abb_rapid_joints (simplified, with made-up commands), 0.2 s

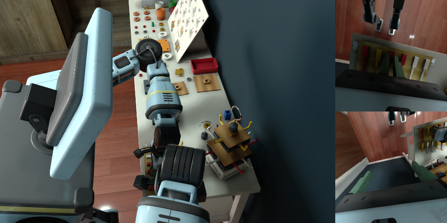R joints 154 44 -95 112 -56 99 -110, 388 -189 1182, 0 0 -100, 0 100 0, 110. L joints 122 30 -114 122 103 -70 84, 324 108 881, -29 0 -96, 0 100 0, 11. Torso joints 427. Base. Camera 342 -451 1837, 6 66 -75, 99 -13 -3
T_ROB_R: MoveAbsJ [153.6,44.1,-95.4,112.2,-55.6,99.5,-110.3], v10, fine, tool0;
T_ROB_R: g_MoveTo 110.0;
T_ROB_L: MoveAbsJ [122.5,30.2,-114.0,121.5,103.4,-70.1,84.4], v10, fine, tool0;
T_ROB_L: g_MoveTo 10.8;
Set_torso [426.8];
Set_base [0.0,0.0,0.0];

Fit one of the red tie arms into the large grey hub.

T_ROB_L: MoveAbsJ [123.0,30.4,-113.5,121.8,104.1,-70.5,84.4], v30, fine, tool0;
T_ROB_L: g_MoveTo 0.0;
Set_base [0.0,0.2,0.0];
